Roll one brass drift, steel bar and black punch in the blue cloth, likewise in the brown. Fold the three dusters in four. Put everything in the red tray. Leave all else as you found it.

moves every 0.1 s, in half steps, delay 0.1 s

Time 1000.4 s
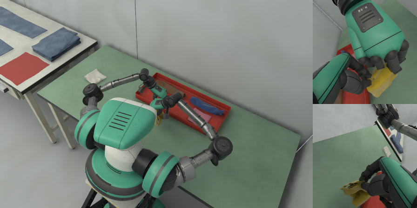C548 R504768472505599515405500532000t510540624i522550623m507554627r490543556l478542551e579735397 L510768492499600496405500531000t516466624i524453625m506452625r490457556l478459551e411750496

Re507528517 Le513532517
Re507530517 L498500499e515534518
R500500500e507528517 Le515532518
Re506524515 Le512526515
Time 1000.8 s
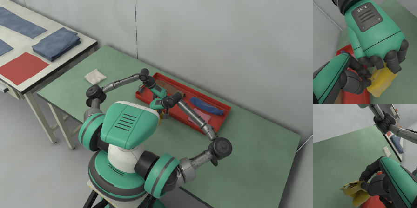C548 R504768472505599515405500532000t510540624i522550623m507554627r490543556l478542551e581741401 L510768492499600496405500531000t516466624i524453625m506452625r490457556l478459551e414757500

Re502516511 L500500500e511518510
R499500497 Le506512506
R499502497
L500502500
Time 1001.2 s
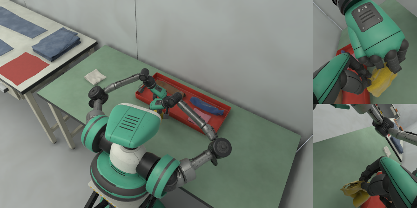C548 R504768472505599514405500532000t510540624i522550623m507554627r490543556l478542551e582745403 L510768492499600496405500531000t516466624i524453625m506452625r490457556l478459551e416761502

hold
hold
hold
hold
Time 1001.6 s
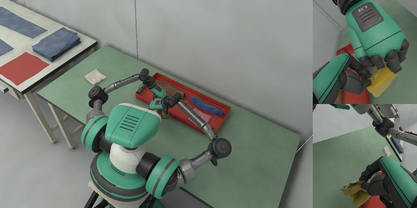C548 R504768472505599514405500532000t510540624i522550623m507554627r490543556l478542551e582745403 L510768492499600496405500531000t516466624i524453625m506452625r490457556l478459551e416762502

hold
R503500503 L503500503
R506498508501502498500 L506498506502502501500
R507498511501504498500 L511498510503504499500
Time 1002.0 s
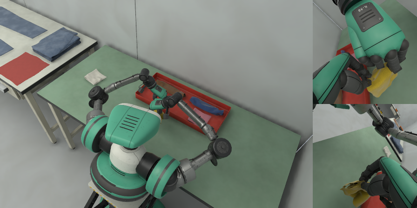C548 R505768472505599514405500532000t510540624i522550623m507554627r490543556l478542551e582745403 L510768492499600496405500531000t516466624i524453625m506452625r490457556l478459551e416762502

R510498514 L513498511
R513498517503504499500 L516498514501504498500
R514496520503506499500 L520498517501506498500
R516496522503508499500 L523498518503508499500
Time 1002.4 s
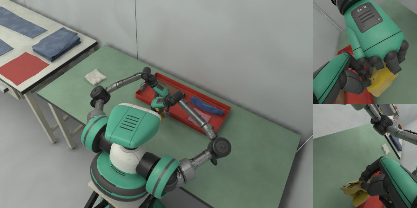C548 R507768476507599515406501535000t510540624i522550623m507554627r490543556l478542551e581745404 L513767495500600497406501534000t516466624i524453625m506452625r490457556l478459551e419761503

R519496525503508499500 L525498519503508499500
R525496527503508497500 L529496520503508497500
R526496528503508497500 L532496524503508497500
R530496529503510497500 L536496525503508497500
